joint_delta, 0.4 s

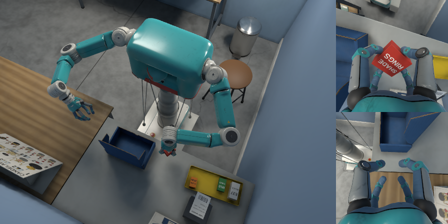R joints 43 60 -26 96 105 -83 75, 472 -260 202, 2 64 -76, 77 -50 -40, 44, tips 0 -29 123, 28 0 123, 0 29 123, -29 0 123. L joints 58 49 -55 112 75 -97 41, 413 202 112, -1 0 -100, -88 47 1, 55, tips 0 33 123, 34 0 123, 0 -35 123, -35 0 123. Torso joints 443. Base. Camera 806 362 1435, -40 -18 -90, -45 89 2

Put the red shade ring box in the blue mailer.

R500500500499501500500499t500500500i500500500m500500500r500500500 L583318434433480486807486t500491498i489500497m500512497r511500497 B500500500
